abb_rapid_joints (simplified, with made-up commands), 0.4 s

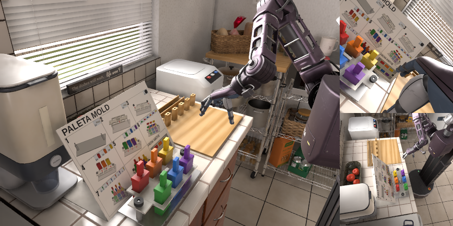R joints 142 15 -119 132 87 -69 125, 391 -10 240, 2 1 -100, 97 -24 2, 81, tips 12 -10 103, 20 89 104, 5 90 105, -9 34 55, -18 33 50. Torso joints 728. Base. Camera 353 724 643, 22 -85 -48, -96 -27 3
MoveAbsJ [141.7,15.3,-119.4,132.2,86.6,-69.1,124.9], v10, fine, tool0;
g_MoveTo 80.6;
Set_thumb [12.2,-10.3,103.3];
Set_index [19.7,89.3,104.2];
Set_middle [5.2,89.5,105.4];
Set_ring [-8.5,33.9,55.4];
Set_little [-17.7,33.3,49.6];
Set_torso [727.5];
Set_base [0.0,0.0,0.0];

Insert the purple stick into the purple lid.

MoveAbsJ [142.2,16.0,-119.2,132.6,87.4,-69.3,124.2], v20, fine, tool0;
Set_thumb [12.2,-10.6,103.8];
Set_index [19.9,88.8,104.6];
Set_middle [5.2,89.7,105.4];
Set_ring [-8.6,33.9,55.6];
Set_little [-18.2,33.4,49.0];
Set_base [0.1,0.1,0.0];
